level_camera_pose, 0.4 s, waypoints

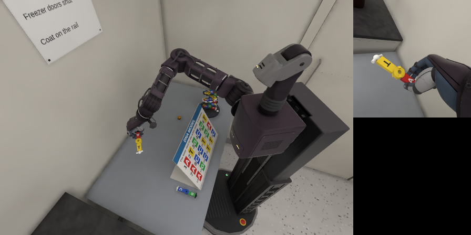R -212 628 438, 1 100 0, -98 1 -18, 14, tips 13 24 105, 20 50 106, 5 51 105, -8 36 47, -18 35 43. Base. Camera 1752, -3 76 65, 100 5 0
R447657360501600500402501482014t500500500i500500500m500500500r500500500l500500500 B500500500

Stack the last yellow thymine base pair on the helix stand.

R447657359501600500402501482000t502520493i498488496m500491496r500499501 B500500487
